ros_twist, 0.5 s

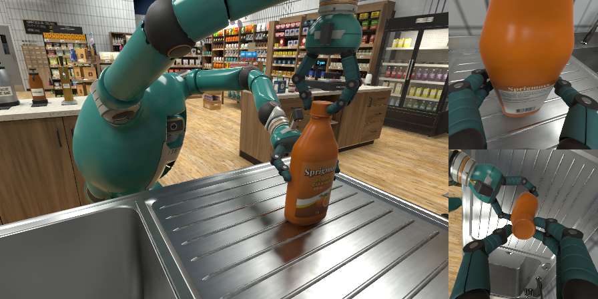R 596 -322 252, 0 1 -100, 92 -39 -1, 30, tips 0 -25 145, 12 24 146, -12 22 146. L 597 -315 104, 45 -83 -33, -88 -48 0, 90, tips 0 56 146, 12 -51 147, -12 -51 147. Camera 531 -817 329, -22 91 -35, 97 25 2

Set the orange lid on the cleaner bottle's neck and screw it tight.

right_twist: {linear: {x: -0.001, y: 0.002, z: -0.003}, angular: {x: -0.01, y: 0.01, z: -1.38}}
right_gripper: {position: 0.015}
right_thumb: {thumb_x: 0.000, thumb_y: 0.006, thumb_z: -0.003}
right_index: {index_x: 0.000, index_y: -0.005, index_z: -0.003}
right_middle: {middle_x: 0.000, middle_y: -0.004, middle_z: -0.001}
left_twist: {linear: {x: 0.000, y: 0.000, z: 0.000}, angular: {x: 0.00, y: 0.00, z: 0.00}}
left_gripper: {position: 0.075}
left_thumb: {thumb_x: 0.000, thumb_y: 0.000, thumb_z: 0.000}
left_index: {index_x: 0.000, index_y: 0.000, index_z: 0.000}
left_middle: {middle_x: 0.000, middle_y: 0.000, middle_z: 0.000}
